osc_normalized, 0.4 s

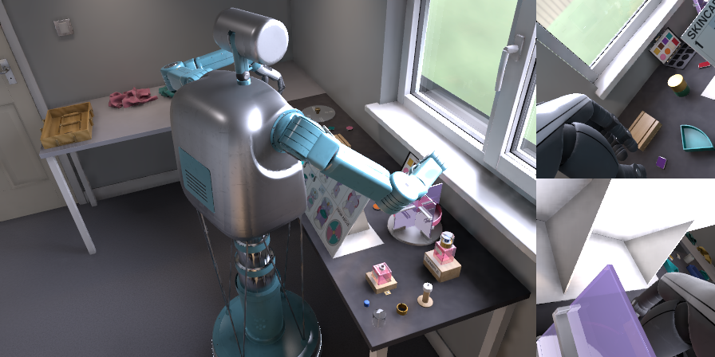R 454 -251 836, -1 1 -100, -24 97 1, 0, tips 15 39 124, 22 53 126, 4 54 124. L 420 370 1063, 0 0 -100, -82 57 0, 16, tips 15 -31 124, 21 -62 126, 4 -63 125. Base. Camera -571 -969 1844, 46 67 -58, 78 -61 -8

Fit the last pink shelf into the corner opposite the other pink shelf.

[0.000, 0.000, 0.000, 0.000, 0.000, 0.000, 0.86, -0.001, -0.043, 0.004, 0.000, 0.042, 0.003, 0.000, 0.036, 0.003, 0.000, 0.000, 0.000, 0.000, 0.000, 0.000, 0.66, 0.000, 0.000, 0.000, 0.000, 0.000, 0.000, 0.000, 0.000, 0.000, 0.000, 0.000, 0.000]
